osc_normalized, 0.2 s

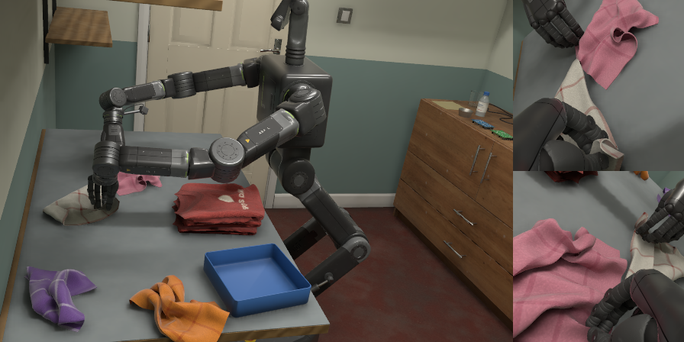R 565 -13 22, 0 0 -100, -4 100 0, 0, tips 16 47 121, 21 58 125, 5 58 125, -12 51 121, -28 54 110. L 591 271 22, 0 0 -100, -7 100 0, 0, tips 15 -51 123, 25 -60 126, 5 -65 125, -12 -56 122, -28 -57 109. Base. Camera 600 1678 784, -27 -88 -40, -96 23 13

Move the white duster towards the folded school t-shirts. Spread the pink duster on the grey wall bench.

[0.006, -0.004, 0.016, 0.008, 0.005, -0.015, 1.00, 0.000, 0.000, 0.000, 0.000, 0.000, 0.000, 0.000, 0.000, 0.000, 0.000, 0.000, 0.000, 0.000, 0.000, 0.000, -0.007, 0.023, 0.011, 0.006, 0.003, 0.021, 1.00, 0.000, 0.000, 0.000, 0.000, 0.000, 0.000, 0.000, 0.000, 0.000, 0.000, 0.000, 0.000, 0.000, 0.000, 0.000, 0.000, 0.000, 0.000]
